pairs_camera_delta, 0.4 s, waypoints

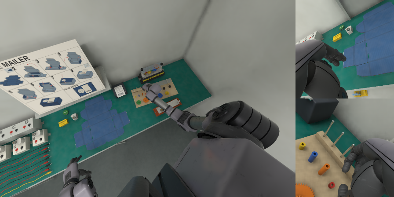R -16 -65 964, 0 37 93, -63 -72 29, 12, tips 15 28 108, 23 65 110, 5 43 74, -11 41 66, -27 38 59. L -397 416 613, 0 36 93, 74 62 -24, 96, tips 15 12 123, 26 -105 124, 5 -106 125, -16 -106 122, -40 -102 103. Base. Camera 1728, 0 -36 -93

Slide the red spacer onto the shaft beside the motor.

R: position x=-2 y=+10 z=+27 rotation rx=+0.3 ry=+0.0 rz=+0.1 grip=+1 thumb thumb_x=+0 thumb_y=+0 thumb_z=+0 index index_x=+0 index_y=+0 index_z=+0 middle middle_x=+0 middle_y=+0 middle_z=+0 ring ring_x=+0 ring_y=+0 ring_z=+0 little little_x=+0 little_y=+0 little_z=+0 | L: position x=+0 y=+1 z=+0 rotation rx=+0.0 ry=+0.1 rz=+0.0
